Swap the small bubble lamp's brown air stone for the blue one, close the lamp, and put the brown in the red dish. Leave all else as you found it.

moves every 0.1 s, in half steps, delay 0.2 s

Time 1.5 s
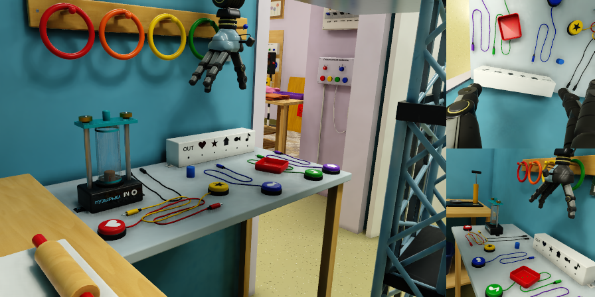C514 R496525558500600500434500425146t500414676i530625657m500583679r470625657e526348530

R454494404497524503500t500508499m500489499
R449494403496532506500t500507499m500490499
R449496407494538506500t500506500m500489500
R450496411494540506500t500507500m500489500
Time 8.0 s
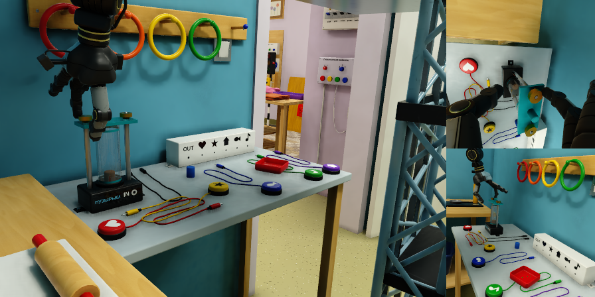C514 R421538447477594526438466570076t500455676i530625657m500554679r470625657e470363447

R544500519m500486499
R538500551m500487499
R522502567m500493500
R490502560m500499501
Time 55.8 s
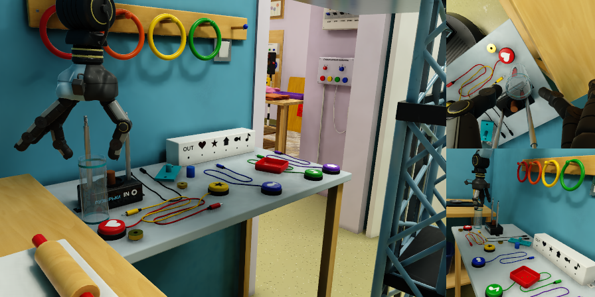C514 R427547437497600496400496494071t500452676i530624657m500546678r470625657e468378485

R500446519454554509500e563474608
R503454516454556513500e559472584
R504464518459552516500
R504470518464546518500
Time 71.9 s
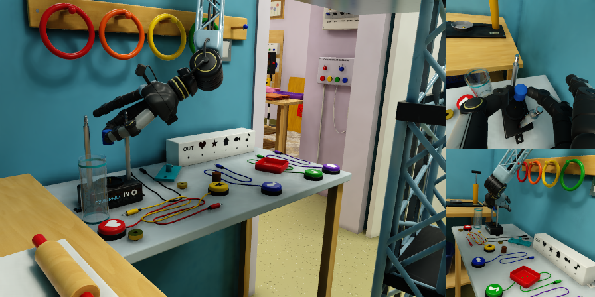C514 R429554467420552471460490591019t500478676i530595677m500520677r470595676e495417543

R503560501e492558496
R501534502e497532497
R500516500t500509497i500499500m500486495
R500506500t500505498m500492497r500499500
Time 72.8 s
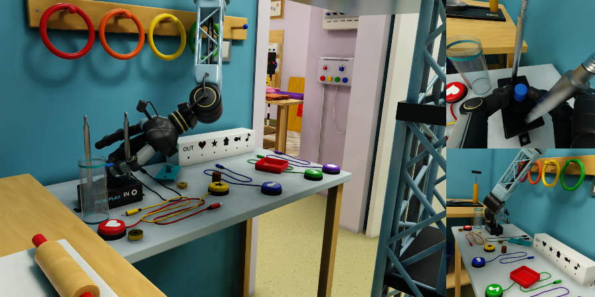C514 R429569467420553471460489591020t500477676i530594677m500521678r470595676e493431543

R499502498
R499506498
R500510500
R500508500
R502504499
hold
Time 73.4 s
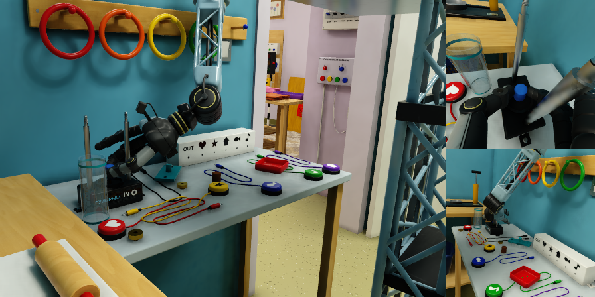C514 R429570467420553471460489591020t500477676i530594677m500521678r470595676e493433542

hold
hold
R500506500
R500512500
R500514500
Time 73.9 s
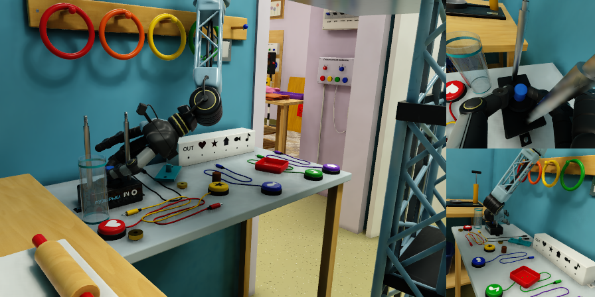C514 R429571466420553471460489591020t500477676i530594677m500521678r470595676e493433542

R500512500
R500508500
hold
Rt500507498i500501500m500488496
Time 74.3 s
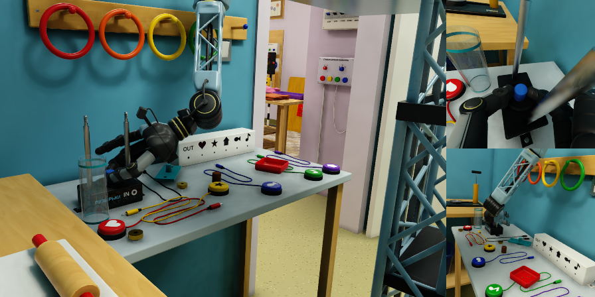C514 R429573466420553471460489591020t500477675i530594677m500521678r470595676e493435542

Rt500509497m500486495
Rt500507498m500489496
Rt500502499i500499500m500496499
R500500500t500499500m500501500
hold
Rt500499500m500501500
Rt500498500
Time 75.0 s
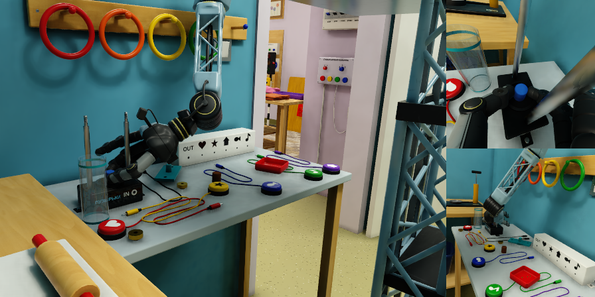C514 R429573466420553471460489591023t500476675i530593677m500523678r470595676e493435542

Rt500496500m500503500
Rt500492500i500510495m500507500r500510495
Rt500490500i500517491m500507500r500517491
Rt500489501i500520489r500517490
R502500499t500489501i500516490r500516489
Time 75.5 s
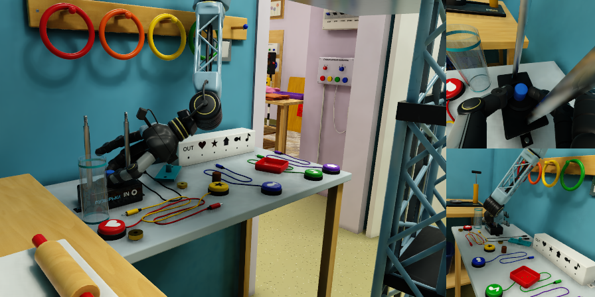C514 R429573467420553471460489591030t500474675i530598675m500527678r470599675e493435542

R502498499t500490501i500514490r500514490
R500490500t500492501i500511491m500504500r500512491
R503476501t500494500m500508500r500508494e506480506
R512458504t500494500i500505496m500511500e513462513
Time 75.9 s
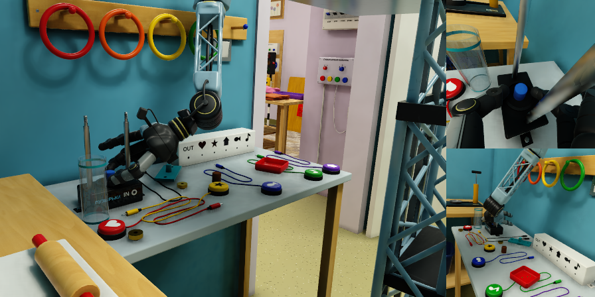C514 R429573467420553471460489591044t500463676i530618662m500530678r470619662e493434542

R524440509t500492500m500512500r500501499
R539424515t500490500m500512500r500501499
R545416517499498498500t500488500m500512500e540418527
R537418517503488491500t500487500m500512500r500502498e560404535
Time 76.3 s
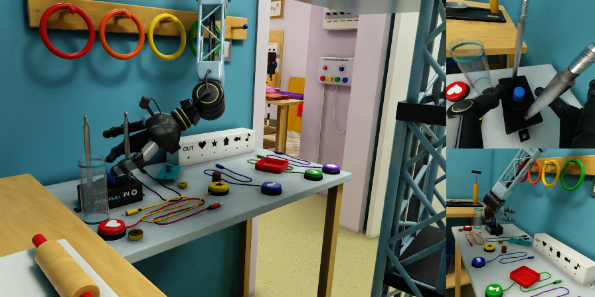C514 R433563468420553471460489591062t500456676i530625657m500542678r470623658e496423545

R521428514507478483500t500487500m500512500e568394535
R501442508512468477500t500489500m500510500e547390510
R487456504514462472500e519390481
R477462501516460472500r500503497e498396463
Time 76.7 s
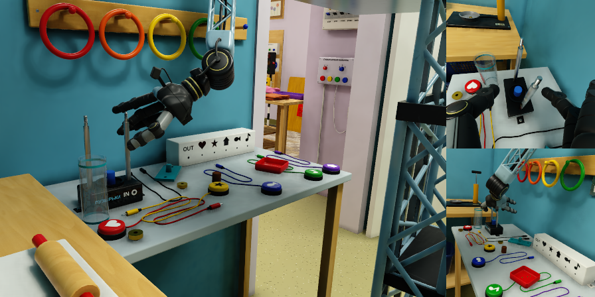C514 R440547471428560466451490586090t500443676i530625657m500556678r470623659e507402549

R474468498520458472500e488412456
R472470497525458473500e484434459
R467474496529454472500
R461474492535448472500
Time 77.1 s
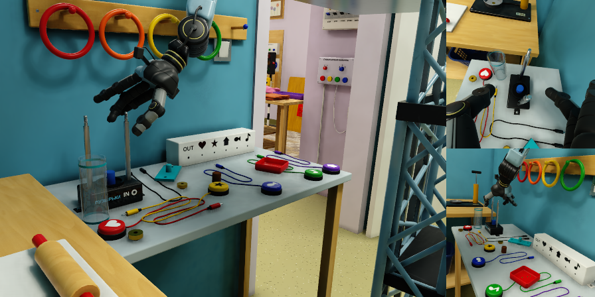C514 R436540471452577458427491567099t500438676i530625657m500560678r470623659e505384542

R458476486540444474500e443466430
R455478477546442479500e428470410
R455484473547442483500e421478400
R452486463547444489500e422494403
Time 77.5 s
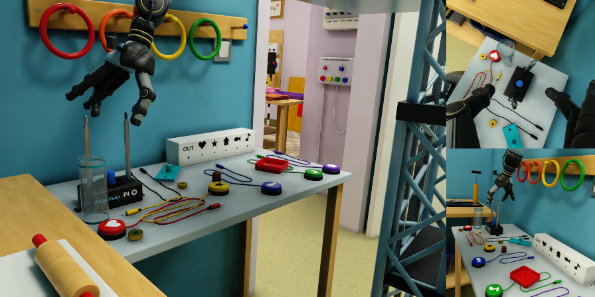C514 R429535469482593467406494534099t500437676i530625657m500560678r470622659e496377529

R455494454542450493500e430508414
R464504442533464498500e433512412
R478518427521478499500e439510411
R502532409511490501500
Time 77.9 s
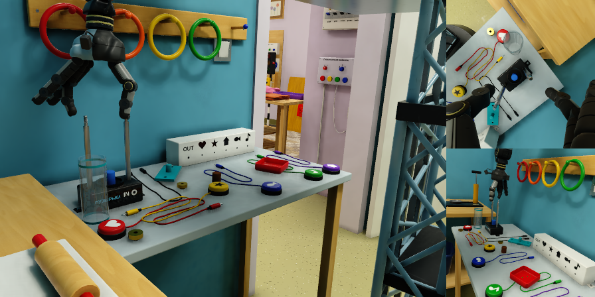C514 R421533461498600493400497495099t500437676i530625657m500560678r470622659e481378512

R521542405
R538544416
R537540439
R529534465
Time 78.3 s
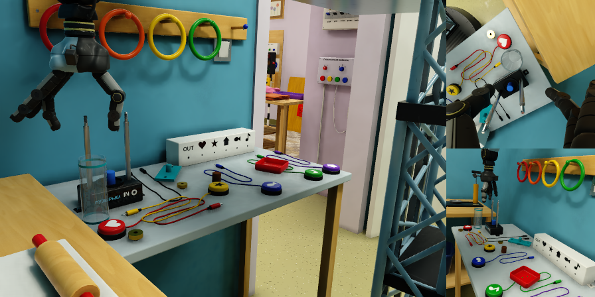C514 R422541443498600500401498488099t500437676i530625657m500560678r470622659e471381496

R514524485
R507514496
hold
hold
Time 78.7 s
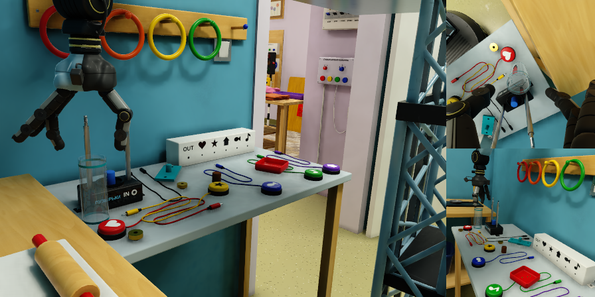C514 R427547436498600500401498488099t500437676i530625657m500560678r470622659e468383491

hold
R500516500t500505500m500497500r500502498
R502532499t500509500m500494500
R502540499t500512500m500490500e485524486
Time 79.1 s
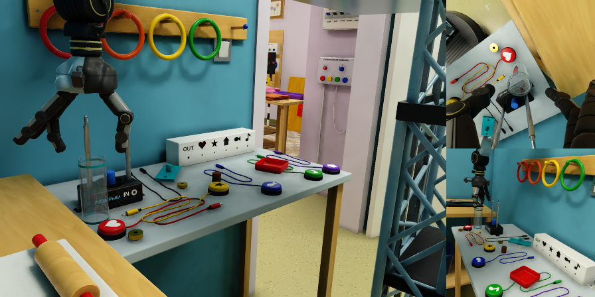C514 R427548437498600500401498488099t500438676i530625657m500560678r470622659e468384491

R502534499t500510500m500489500r500503497
R502526499m500488500
R501518502t500505500m500488500
R501510502t500506500m500488500
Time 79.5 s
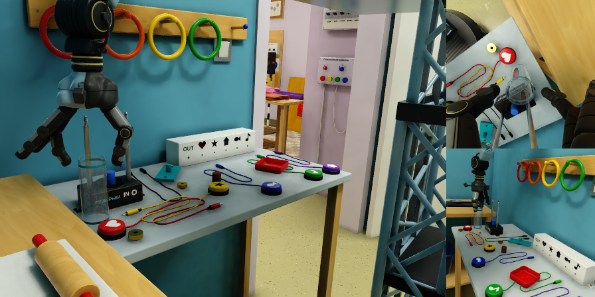C514 R427556436498600500401498488076t500449676i530625657m500548678r470621660e465389489

R500506500t500509500m500488500
Rt500511500m500495500
Rt500512500m500495500
Rt500501500
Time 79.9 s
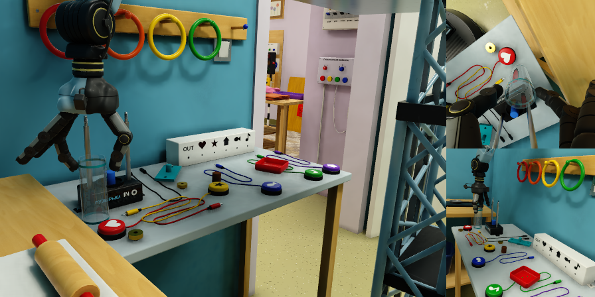C514 R427557436498600500401498488056t500456676i530625657m500536678r470621660e464391488

Rt500503499i500498502m500490498r500502498
Rt500506498i500494505m500482495r500498502
R502492499t500511497i500491508m500480494r500494505
R502480499i500491507m500483495r500492506
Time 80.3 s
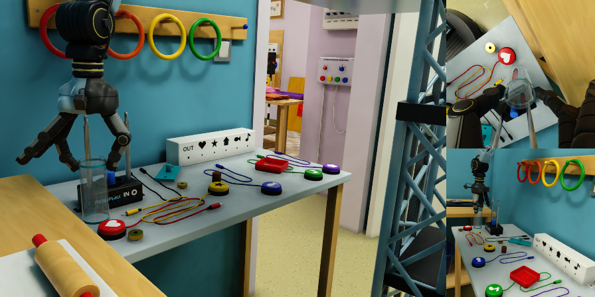C514 R427557436498600500401498488051t500459676i530623659m500533678r470620661e464390488

R501460502500504500500t500513498i500492506m500483496r500492506
R501440504500508500500i500492506m500482496r500493505
R506420511500520500500t500512498i500492505r500494504
R511410522500534500500i500492505r500495503e542422512
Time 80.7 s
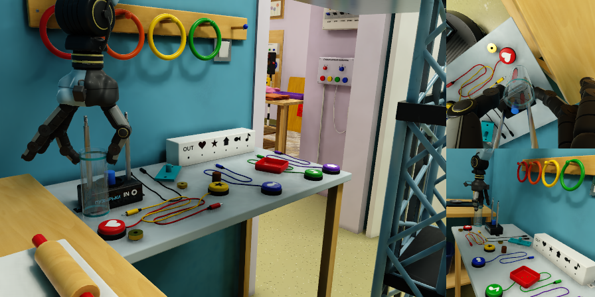C514 R427550437497600500400497491050t500460676i530613667m500533678r470611668e467385490

R517416539500544500500e547420516
R521432556500548500500i500493504r500496502e548430524
R521456577499546498500i500494503r500495503e545450536
R517478589499540498500
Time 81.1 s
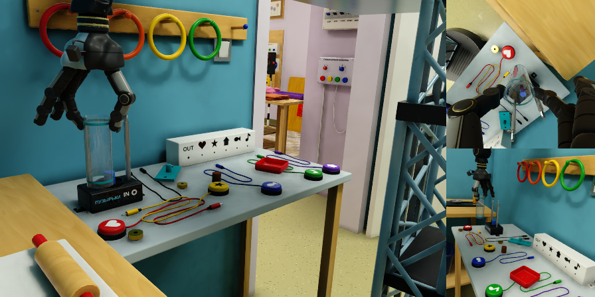C514 R430534442497600501401497516050t500460676i530605671m500533678r470606671e474372492

R498498585500526500500i500496502r500495502
R478512568500512500500i500496502r500497501
R469530548
R475542531i500497501r500496502
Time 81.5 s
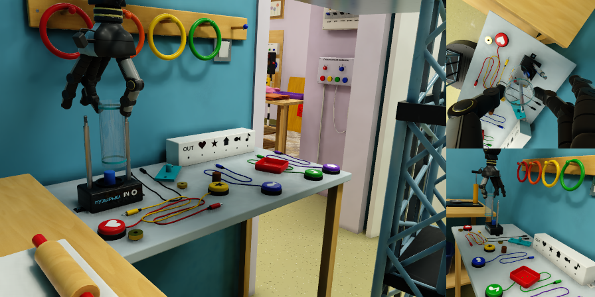C514 R430531461497600501408497540050t500460676i530599675m500533678r470600674e483366502

R487542517
R496534506i500498501r500496502
R500522500e486514488
R499510498e492502490
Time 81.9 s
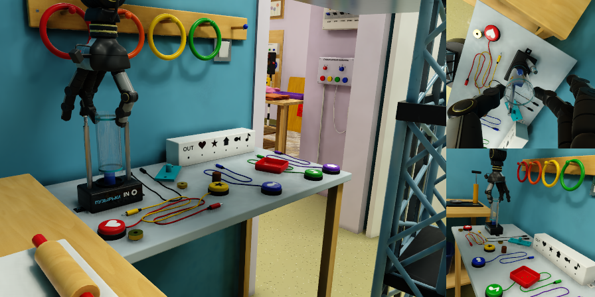C514 R427540465498600501408498540050t500460676i530596676m500533678r470596676e479374505

R499502498e499498496
Re499500498
hold
hold
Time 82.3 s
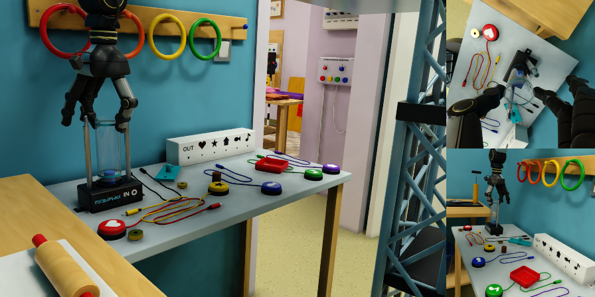C514 R427541465498600501408497540050t500460676i530595677m500533678r470596676e478375504

R499502503
R497506505
R499510504
R500512500
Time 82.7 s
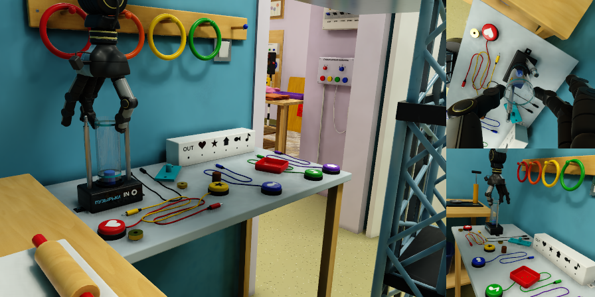C514 R426541466497600501408497540050t500460676i530595677m500533678r470596676e478375504

R499510498
R500510500
R501508502
R500508500
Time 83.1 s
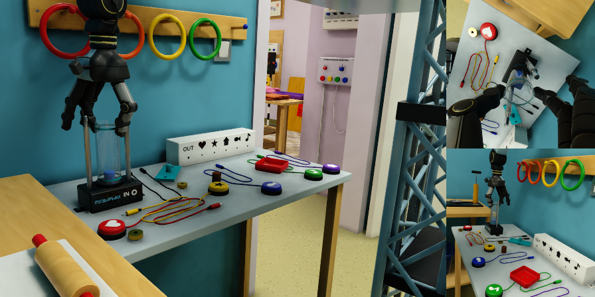C514 R426544466498600501408497540050t500460676i530595677m500533678r470596676e477377504

hold
hold
hold
Rt500509498m500486496r500499500
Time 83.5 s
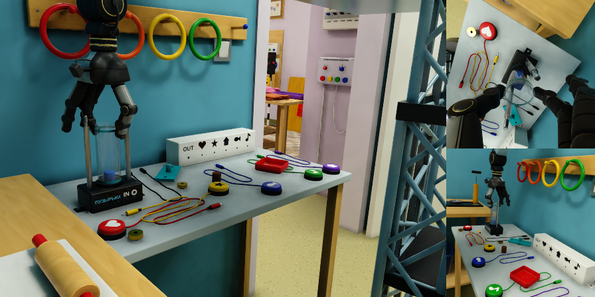C514 R426545466498600501408497540051t500459676i530595677m500534678r470595676e477378504

Rt500503499m500495499
Rt500499500m500501500r500501500
Rr500501500
Rt500499500
Rt500499500m500501500
Rt500497500m500503500
Rt500493500i500510495m500509500r500509495
R500498500t500490500i500517491m500511500r500516491
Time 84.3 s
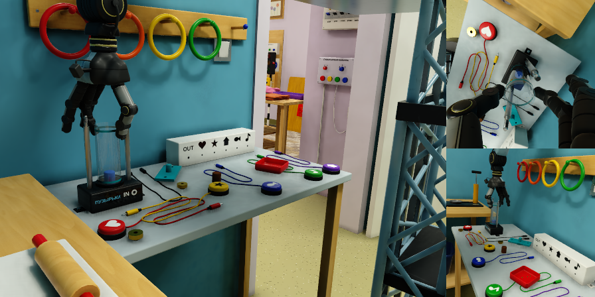C514 R426545466498600501408497540054t500458676i530595677m500535678r470596676e477378504

Rt500493500i500519489r500517490
Rt500497500i500515490m500504500r500516489
R501498502t500504500i500515488m500496500r500516488
R501488502t500505500
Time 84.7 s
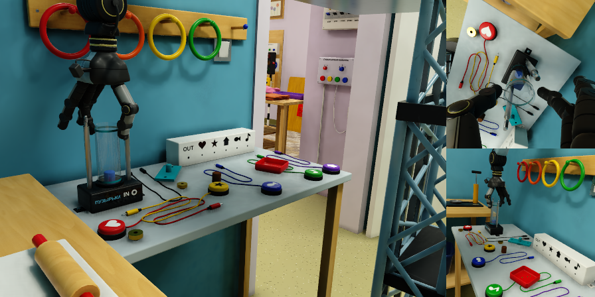C514 R426545466498600501408497540072t500450676i530611668m500545678r470611668e477378504

R503478501t500505500i500508493
R503468503t500501500m500499500
R508470512t500506499i500499501m500490498r500498501
R520492536500498500500t500502500i500501500m500499500r500500499e519486519
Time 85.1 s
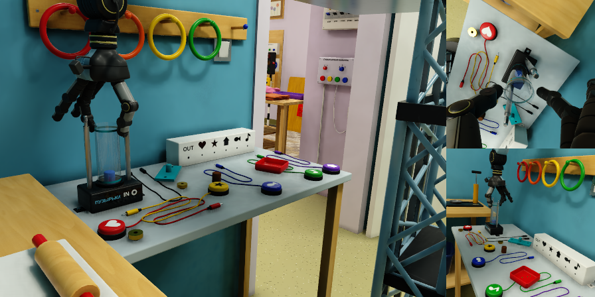C514 R426542466497600501408497540064t500454676i530624658m500541678r470624657e479375505

R533518561500494500500m500501500r500501499e519500532
R541538581499488498500t500500501e522512548
R546548590500484500500
R549552591500480500500
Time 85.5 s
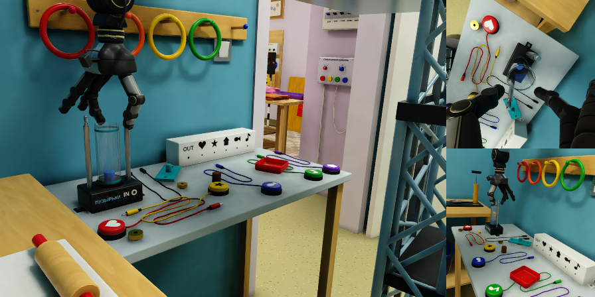C514 R431542475497600501407497537060t500456676i530625657m500539678r470625657e483374511

R548554589500478500500
R549556591500476500500e525536557
R546558590500478500500e524538553
R546558588500480500500e526540553
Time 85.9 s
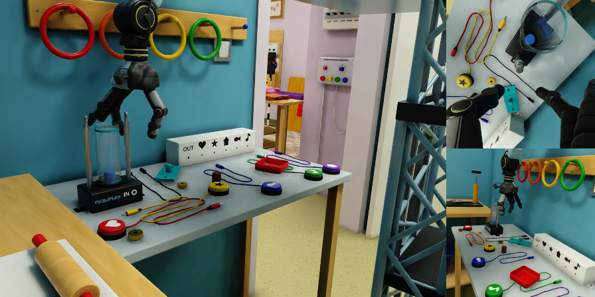C514 R441553494497600501403497522061t500456676i530624658m500541678r470625656e488381523

R545558586500482500500e525542551
R543554579501486502500e523538543
R533546563e517534532
R521536537500498500500e509528520
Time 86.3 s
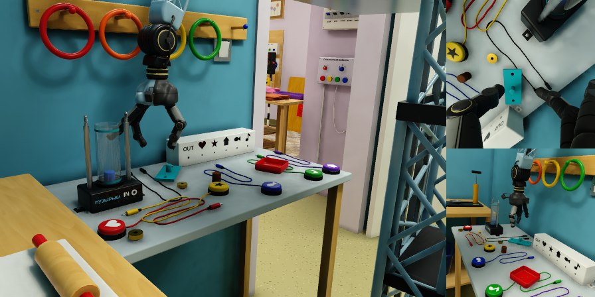C514 R451566512497600500400497508061t500456676i530624658m500541678r470625656e494390534

R510526518e498522507
R502516508e493512498
R501508502e495506497
Re497500497
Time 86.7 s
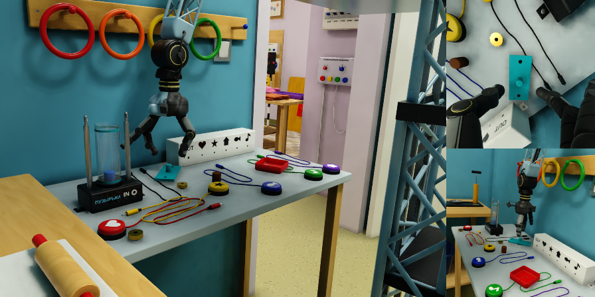C514 R455573520497600499400497506061t500456676i530624658m500541678r470625656e495395537

hold
hold
R499516498t500501500m500499500
R499532498t500505500m500496500
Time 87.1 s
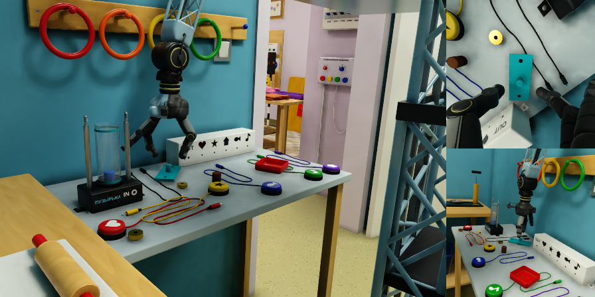C514 R455573520497600500400497506061t500456676i530624658m500541678r470625656e494395537

R499538498t500508500m500492500
R498532501t500511499m500490500
R500526500t500512499m500488500
R500520500t500513500m500488500
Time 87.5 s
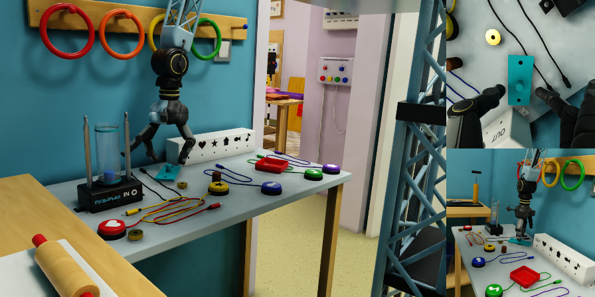C514 R454579519497600500400497506052t500461676i530624658m500536678r470625656e492402537

R500512500t500512500m500488500
R500504500t500512500m500488500
R500500500t500512500m500489500
Rt500505499i500500499m500493498r500498502
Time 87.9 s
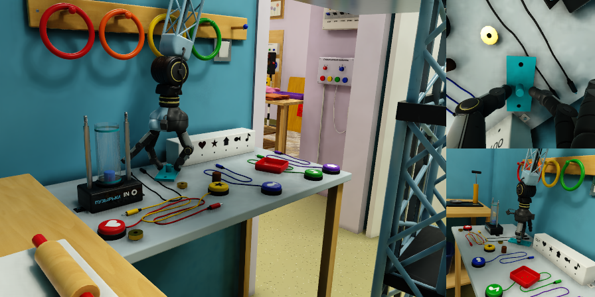C514 R455583519497600500400497506025t500474676i530624658m500523678r470625656e491404537

Rt500510496i500497503m500484493r500493506
Rt500516492i500494505m500475487
Rt500518492i500492506m500473487r500493506
R500492500t500518492i500491507m500473487r500492506
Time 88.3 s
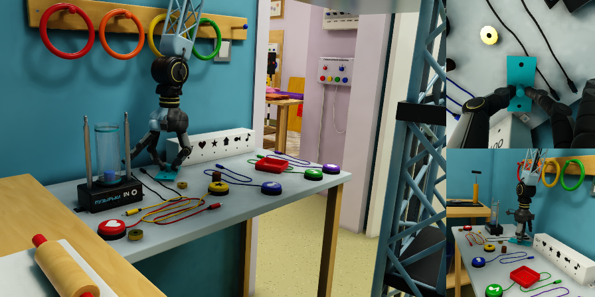C514 R455583519497600500400497506013t500480676i530621661m500516677r470622660e491404536

R500480500i500492506r500492506
R501460497501500502500t500517493i500492505r500492506
R504444494501502504500i500495503r500492505
R508426487501506508500i500496503r500492505
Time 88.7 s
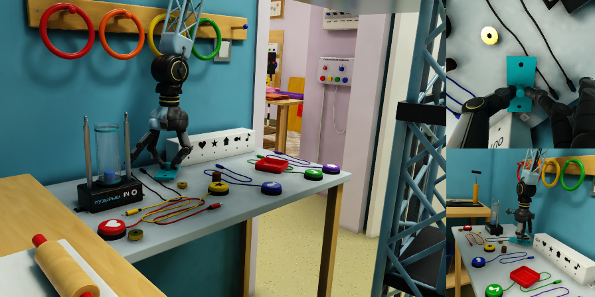C514 R454580519497600500400497506011t500481675i530611668m500516677r470613667e491400536

R513414481501508510500i500494504e535420499
R517418474502512512500i500495503r500493504e562438528
R520428470501514516500i500499500
R519436467501516516500i500501499
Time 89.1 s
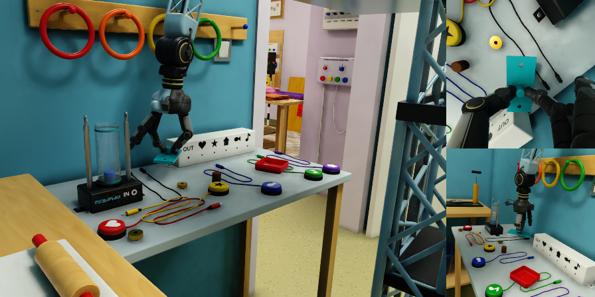C514 R456564516491600502401490510011t500481675i530605672m500516677r470605672e499385537

R517430455502520518500i500499500r500497501
R516422440504526520500i500496502e580496552
R514418432504530518500r500498501e557496534
R510422427504532513500i500496502r500496501e521488508
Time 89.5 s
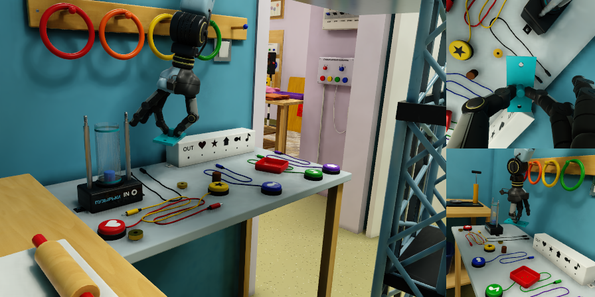C514 R459550508478597506405478523011t500481675i530603673m500516677r470599675e516382548

R499430420502534506500e485478480
R489434415499534498500e461468458
R475440416495534491500i500497501e445460442
R460448416492532488500e441462435
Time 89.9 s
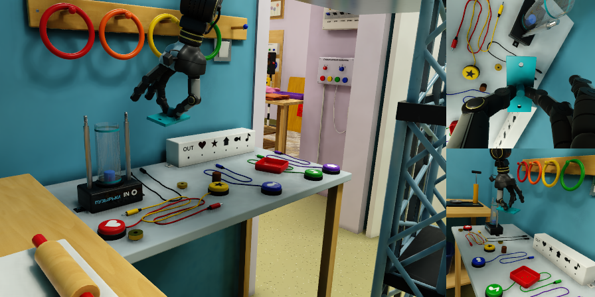C514 R460533493473595514416470544011t500481675i530599675m500516677r470595676e516377545

R441460423489530485500e443476441
R426470428486526482500i500498501e447498454
R412480438483522480500e448524471
R403492450484518482500e451546485
